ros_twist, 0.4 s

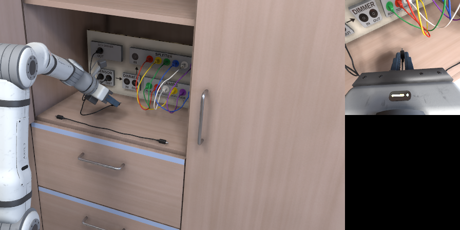R 646 32 61, 67 -33 -66, -45 -90 0, 11. Base. Camera -530 -619 655, 85 31 -43, 36 -93 5

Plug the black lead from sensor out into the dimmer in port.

twist: {linear: {x: 0.193, y: 0.078, z: 0.030}, angular: {x: 0.01, y: 0.00, z: 0.72}}
gripper: {position: 0.000}
cmd_vel: {linear: {x: 0.000, y: 0.000}, angular: {z: 0.000}}
